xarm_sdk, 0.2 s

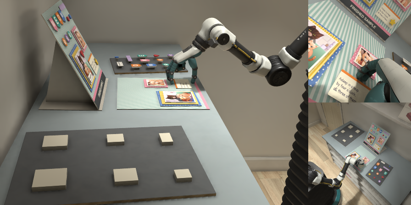R 536 -341 18, 0 0 -100, 98 -17 0, 65, tips 15 7 124, 24 87 126, 6 87 125, -10 42 59, -21 41 53. Base. Camera 1007 960 506, -25 -89 -39, -97 25 4
arm.set_servo_cartesian([536.2, -340.6, 18.4, -179.8, 0.1, 79.9])
arm.set_gripper_position(573)
arm.move_thumb(14.9, 6.9, 124.3)
arm.move_index(23.6, 86.6, 125.6)
arm.move_middle(6.2, 86.6, 125.3)
arm.move_ring(-9.7, 41.7, 59.0)
arm.move_little(-21.3, 41.2, 53.1)
base.move(0.0, 0.0, 0.0)

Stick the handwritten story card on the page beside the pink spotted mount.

arm.set_servo_cartesian([536.2, -340.5, 18.7, -179.8, 0.1, 79.9])
arm.set_gripper_position(580)
arm.move_thumb(15.0, 5.6, 124.3)
arm.move_index(23.6, 87.4, 125.6)
arm.move_middle(6.3, 87.9, 125.3)
arm.move_ring(-9.7, 41.6, 62.6)
arm.move_little(-21.3, 40.3, 57.1)
base.move(-0.1, 0.0, 0.0)
